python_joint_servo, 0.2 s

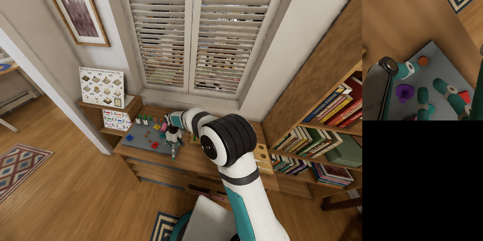R joints -56 40 91 0 50 -45, 393 488 97, 0 -1 -100, -18 98 -1, 33, tips 0 -24 147, 113 -37 129, 14 20 147, -14 20 147, -111 -36 131. Torso joints 644. Base. Head 29 46. Camera 12 229 816, 61 33 -73, 48 -88 0
arm.servo_j([-0.971, 0.695, 1.580, -0.002, 0.871, -0.778])
arm.gripper.move(0.033)
arm.move_thumb(0.000, -0.024, 0.147)
arm.move_index(0.113, -0.037, 0.129)
arm.move_middle(0.014, 0.020, 0.147)
arm.move_ring(-0.014, 0.020, 0.147)
arm.move_little(-0.111, -0.036, 0.131)
torso.move(0.644)
base.move(0.000, 0.000, 0.000)
head.move(0.500, 0.809)

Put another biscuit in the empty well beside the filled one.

arm.servo_j([-0.971, 0.714, 1.584, 0.002, 0.843, -0.781])
arm.gripper.move(0.032)
arm.move_index(0.112, -0.037, 0.129)
arm.move_middle(0.015, 0.020, 0.147)
arm.move_little(-0.113, -0.037, 0.129)
